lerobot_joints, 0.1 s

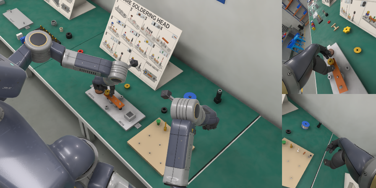R joints 76 75 -60 104 60 -91 31, 478 -395 192, 0 0 -100, 97 -26 0, 30, tips 15 24 124, 24 69 125, 6 69 125, -10 40 66, -22 39 59. L joints -2 93 -108 63 76 -103 139, 540 55 60, 1 0 -100, -26 -97 0, 31, tips 15 -24 125, 24 -69 125, 6 -70 125, -10 -40 66, -22 -39 60. Torso joints 506. Base. Camera -175 -587 1097, 56 37 -74, 54 -84 0
{"right_j1.pos": 75.6, "right_j2.pos": 75.2, "right_j3.pos": -60.2, "right_j4.pos": 104.2, "right_j5.pos": 59.9, "right_j6.pos": -90.8, "right_j7.pos": 30.8, "right_grip.pos": 31, "right_thumb_x.pos": 15.1, "right_thumb_y.pos": 24.3, "right_thumb_z.pos": 124.1, "right_index_x.pos": 24.1, "right_index_y.pos": 69.2, "right_index_z.pos": 125.5, "right_middle_x.pos": 5.9, "right_middle_y.pos": 69.2, "right_middle_z.pos": 125.3, "right_ring_x.pos": -9.8, "right_ring_y.pos": 40.3, "right_ring_z.pos": 65.9, "right_little_x.pos": -21.7, "right_little_y.pos": 39.0, "right_little_z.pos": 59.4, "left_j1.pos": -1.9, "left_j2.pos": 92.7, "left_j3.pos": -107.5, "left_j4.pos": 63.3, "left_j5.pos": 76.0, "left_j6.pos": -103.3, "left_j7.pos": 138.7, "left_grip.pos": 32, "left_thumb_x.pos": 15.0, "left_thumb_y.pos": -23.8, "left_thumb_z.pos": 124.5, "left_index_x.pos": 23.5, "left_index_y.pos": -69.3, "left_index_z.pos": 125.2, "left_middle_x.pos": 6.5, "left_middle_y.pos": -69.7, "left_middle_z.pos": 125.2, "left_ring_x.pos": -10.0, "left_ring_y.pos": -40.1, "left_ring_z.pos": 66.1, "left_little_x.pos": -21.6, "left_little_y.pos": -38.6, "left_little_z.pos": 59.8, "t1.pos": 505.6, "forward.pos": 0.0, "left.pos": 0.0, "turn_left.pos": 0.0}

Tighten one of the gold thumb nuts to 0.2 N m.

{"right_j1.pos": 75.8, "right_j2.pos": 74.7, "right_j3.pos": -60.6, "right_j4.pos": 104.4, "right_j5.pos": 59.5, "right_j6.pos": -90.6, "right_j7.pos": 30.8, "right_grip.pos": 32, "right_thumb_x.pos": 14.4, "right_thumb_y.pos": 24.3, "right_thumb_z.pos": 124.1, "right_index_x.pos": 24.4, "right_index_y.pos": 69.8, "right_index_z.pos": 125.4, "right_middle_x.pos": 5.9, "right_middle_y.pos": 69.7, "right_middle_z.pos": 125.2, "right_ring_x.pos": -9.9, "right_ring_y.pos": 40.4, "right_ring_z.pos": 65.7, "right_little_x.pos": -21.5, "right_little_y.pos": 39.0, "right_little_z.pos": 59.4, "left_j1.pos": -6.0, "left_j2.pos": 90.1, "left_j3.pos": -105.6, "left_j4.pos": 51.4, "left_j5.pos": 81.0, "left_j6.pos": -109.3, "left_j7.pos": 148.0, "left_grip.pos": 32, "left_thumb_x.pos": 14.9, "left_thumb_y.pos": -23.9, "left_thumb_z.pos": 124.5, "left_index_x.pos": 23.5, "left_index_y.pos": -69.2, "left_index_z.pos": 125.2, "left_middle_x.pos": 6.5, "left_middle_y.pos": -69.6, "left_middle_z.pos": 125.2, "left_ring_x.pos": -10.0, "left_ring_y.pos": -40.0, "left_ring_z.pos": 66.1, "left_little_x.pos": -21.4, "left_little_y.pos": -38.6, "left_little_z.pos": 59.8, "t1.pos": 508.8, "forward.pos": -0.1, "left.pos": 0.3, "turn_left.pos": 0.0}
